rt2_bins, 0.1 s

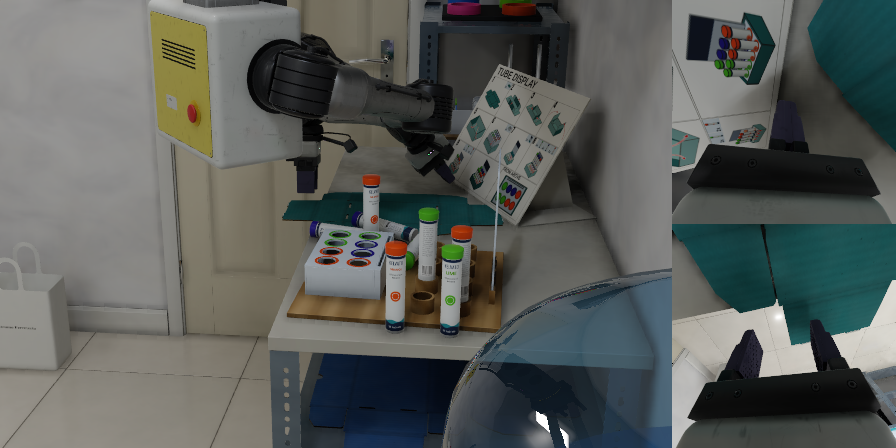R 265 152 895, -10 -14 -98, -58 -80 18, 60. L 581 45 895, 59 -17 -79, -76 22 -62, 0. Base. Camera -741 -1607 1528, 49 80 -34, 85 -52 0

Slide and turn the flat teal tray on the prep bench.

0 124 125 121 128 128 128 92 128 128 128 128 128 128 255 128 128 128
